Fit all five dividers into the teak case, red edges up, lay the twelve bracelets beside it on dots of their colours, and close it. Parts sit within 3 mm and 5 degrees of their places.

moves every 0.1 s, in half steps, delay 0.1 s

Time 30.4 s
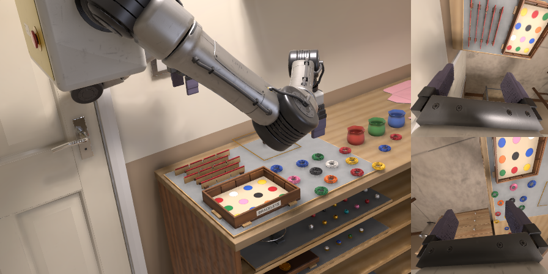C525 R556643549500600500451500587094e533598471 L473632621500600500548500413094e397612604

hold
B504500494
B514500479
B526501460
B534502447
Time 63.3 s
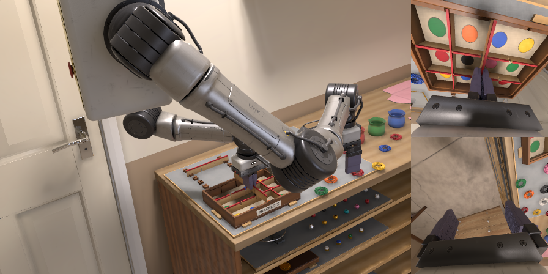C525 R576663535500600500468500595094e540618462 L517700576497600505414500449002e440642594

L501504499494500497500
L500506500494500497500
L500508500494500497500
L499512501
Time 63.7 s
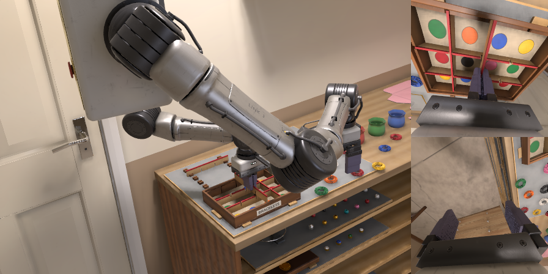C525 R576663535500600500468500595094e540618462 L517701576499600501414500449002e439642594

L499516501
L499524501
L500528500
L500526500
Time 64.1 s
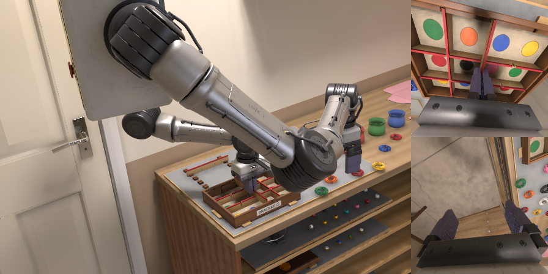C525 R576663535500600500468500595094e540618462 L517706576500600500414500449002e439642594

L500520500499500499512
hold
L500502500500500500500
hold
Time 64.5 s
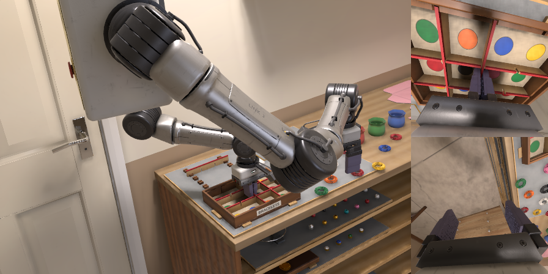C525 R576663535500600500468500595094e540618462 L517709576500600500414500449007e439642593

L500500500
hold
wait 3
L499464501500498500500
L495432507500494500500e481498506
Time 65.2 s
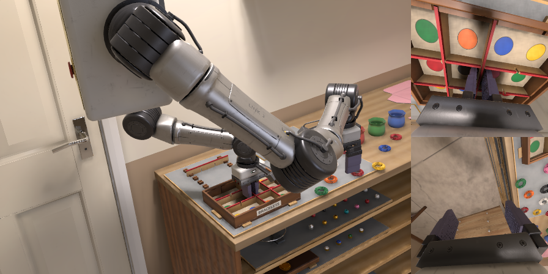C525 R576663535500600500468500595094e540618462 L517709576500600500414500449014e439642593

L483434523500482500500
L473462538500470500510
L467484547500462500500
L467496549500460500500
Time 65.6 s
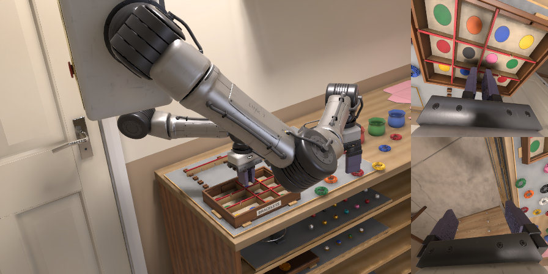C525 R577663535500600500468500595094e540618462 L514698580500600500421500439014e434641595

L467502547500460500500
L467504547500460500500
L465504548500460500500
L465504548501462501500
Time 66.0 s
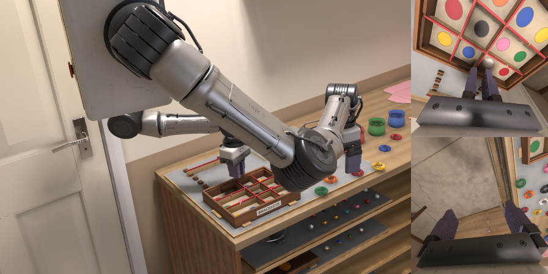C525 R576663535500600500468500595094e540618462 L507697590500600500441500419014e426641595

L467504547501462501500
L467504547500460500500
L467504547500460500500
L467504547500462500500
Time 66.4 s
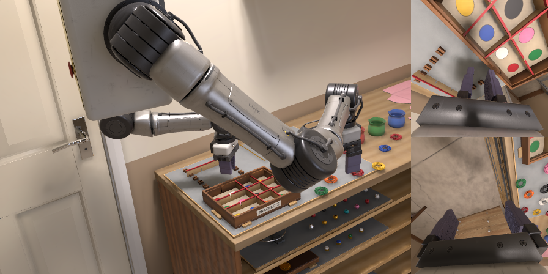C525 R577663535500600500468500595094e540618462 L500698600500600500466500406024e419640594

L468504548500462500500
L467504547500460500500
L465504548500460500500e482500484
L467504547501462501500
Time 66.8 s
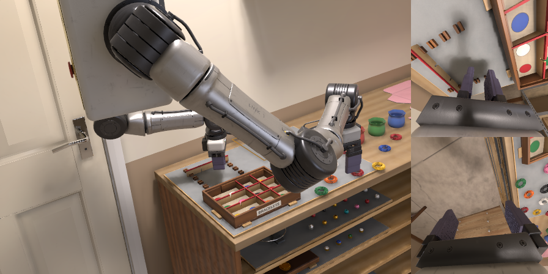C525 R576663535500600500468500595094e540618462 L493699610500600500494500400024e414639593

L467504547501462501500
L467504547500460500500
L467504547500460500500
L467504547500460500500
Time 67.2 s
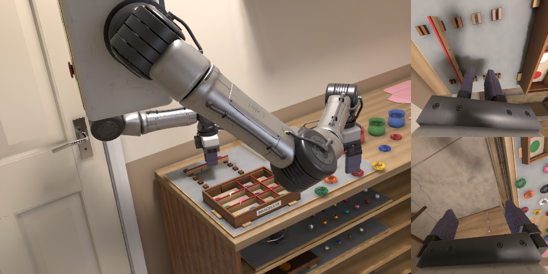C525 R576663535500600500468500595094e540618462 L486700620500600500522500402024e411639590

L467502547500462500500
L470502544500464500500
L480502529501476501500
hold
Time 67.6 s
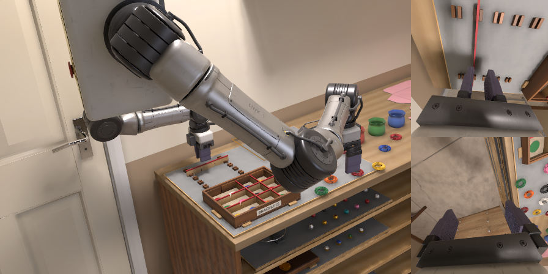C525 R576663535500600500468500595094e540618462 L479700629500600499548499412024e409639589

L500500500
hold
L501504501
L515522508
